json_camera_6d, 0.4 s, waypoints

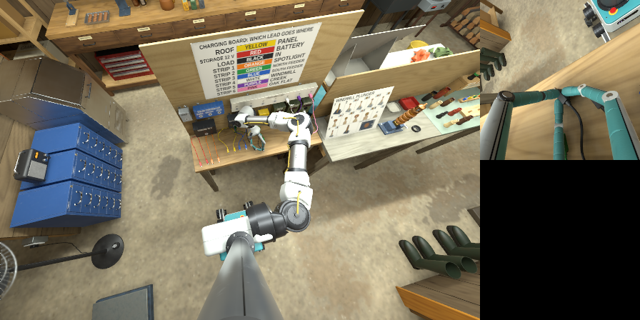R 159 -81 1144, 42 69 59, -57 -31 76, 8, tips 0 -8 197, 11 4 198, -11 4 198. Base. Camera 1050, 0 -37 -93
{"arm": {"position": [0.159, -0.081, 1.144], "rotation": [-0.703, 0.661, -0.262, -0.571, -0.306, 0.762], "gripper": 0.008, "thumb": [0.000, -0.008, 0.197], "index": [0.011, 0.004, 0.198], "middle": [-0.011, 0.004, 0.198]}, "base": [0.000, 0.000, 0.000]}

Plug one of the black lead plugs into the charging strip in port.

{"arm": {"position": [0.159, -0.086, 1.132], "rotation": [-0.704, 0.660, -0.262, -0.571, -0.306, 0.762], "gripper": 0.000, "thumb": [0.000, -0.002, 0.195], "index": [-0.008, -0.003, 0.191], "middle": [0.007, -0.002, 0.191]}, "base": [0.000, 0.000, 0.000]}
